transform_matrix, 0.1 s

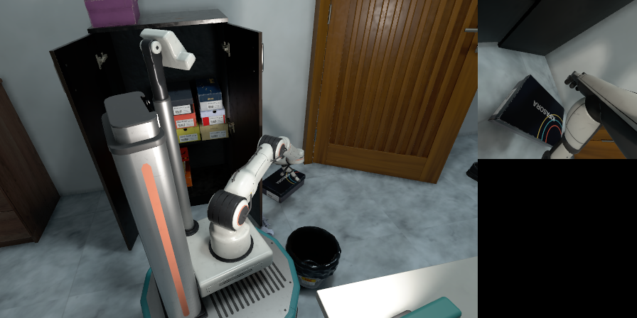R 682 540 187, 37 13 -92, -21 98 6, 136, tips 21 -53 149, 30 184 147, 6 185 148, -18 186 143, -44 180 115. Base. Camera -203 -684 1315, 35 75 -56, 89 -45 -5
matrix: -0.904 -0.210 0.373 0.682 -0.172 0.976 0.133 0.540 -0.392 0.056 -0.918 0.187; gripper: 0.136; thumb: 0.021 -0.053 0.149; index: 0.030 0.184 0.147; middle: 0.006 0.185 0.148; ring: -0.018 0.186 0.143; little: -0.044 0.180 0.115
base: 0.000 0.000 0.000

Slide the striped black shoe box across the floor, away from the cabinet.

matrix: -0.866 -0.336 0.371 0.655 -0.306 0.942 0.138 0.552 -0.396 0.005 -0.918 0.167; thumb: 0.021 -0.053 0.150; index: 0.030 0.183 0.148
